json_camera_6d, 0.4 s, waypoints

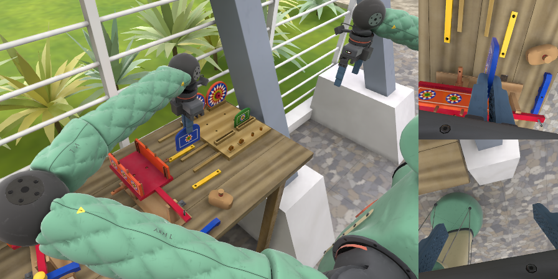R 474 -217 1030, 0 74 67, 73 -46 50, 110. L -68 -36 957, 0 74 67, 64 52 -57, 4. Base. Camera 833, 0 -74 -67
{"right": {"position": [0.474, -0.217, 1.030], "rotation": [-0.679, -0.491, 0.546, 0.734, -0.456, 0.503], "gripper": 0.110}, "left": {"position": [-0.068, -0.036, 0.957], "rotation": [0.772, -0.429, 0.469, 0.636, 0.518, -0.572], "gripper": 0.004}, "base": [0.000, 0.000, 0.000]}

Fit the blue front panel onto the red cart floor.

{"right": {"position": [0.474, -0.217, 1.031], "rotation": [-0.679, -0.491, 0.546, 0.734, -0.456, 0.503], "gripper": 0.110}, "left": {"position": [-0.173, 0.041, 0.854], "rotation": [0.731, -0.461, 0.504, 0.683, 0.494, -0.539], "gripper": 0.000}, "base": [0.000, 0.000, 0.000]}
